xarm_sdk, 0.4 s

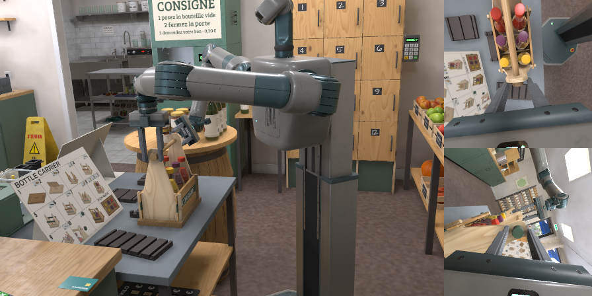R 344 -374 272, 59 81 0, 39 -28 88, 51. L 494 -167 271, -1 -1 -100, -81 59 1, 50. Base. Camera 816 1316 724, -35 -89 -28, -92 38 -5
right.set_servo_cartesian([343.7, -374.2, 271.6, 90.2, -28.4, 143.9])
right.set_gripper_position(336)
left.set_servo_cartesian([493.6, -167.5, 270.9, 179.7, -0.7, -125.9])
left.set_gripper_position(330)
base.move(0.0, 0.0, 0.0)

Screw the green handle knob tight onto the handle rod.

right.set_servo_cartesian([316.6, -411.4, 279.7, 90.2, -28.4, 143.9])
left.set_servo_cartesian([515.6, -136.7, 294.1, 179.7, -0.6, -125.9])
